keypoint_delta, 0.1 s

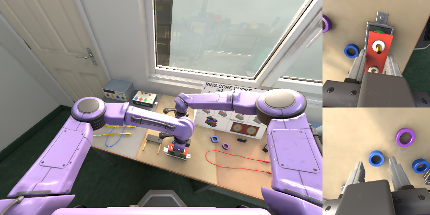R 113 597 403, 0 100 0, 14 0 -99, 51. L 90 579 234, 0 100 0, -27 0 -96, 39. Base. Head 0 47. Camera 1394, 0 73 68, 100 0 0

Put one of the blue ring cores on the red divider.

L499507500502500506499500495 E501500
